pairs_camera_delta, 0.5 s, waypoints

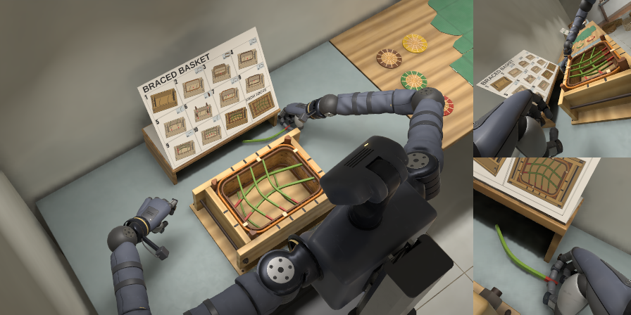R 179 -102 1989, -23 67 71, -66 -64 39, 0, tips 19 36 106, 21 52 107, 6 43 70, -10 40 63, -21 39 57. L -193 173 1586, 15 26 95, -47 87 -16, 8, tips 18 -30 107, 18 -63 108, 6 -43 74, -10 -41 66, -21 -39 59. Base. Camera 2410, 0 -52 -86

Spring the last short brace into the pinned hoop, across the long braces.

R: position x=+39 y=-28 z=-5 rotation rx=+0.1 ry=-5.4 rz=-9.1 grip=+1 thumb thumb_x=-1 thumb_y=+8 thumb_z=-4 index index_x=+0 index_y=-7 index_z=-4 middle middle_x=+0 middle_y=+0 middle_z=-5 ring ring_x=+0 ring_y=+1 ring_z=-5 little little_x=+0 little_y=+1 little_z=-4 | L: position x=+0 y=+0 z=+0 grip=+1 thumb thumb_x=+0 thumb_y=+0 thumb_z=+0 index index_x=+0 index_y=+0 index_z=+0 middle middle_x=+0 middle_y=-1 middle_z=+0 ring ring_x=+0 ring_y=+0 ring_z=+0 little little_x=+0 little_y=+1 little_z=-1 | base forward=+0 left=+0 turn_left=+0.0
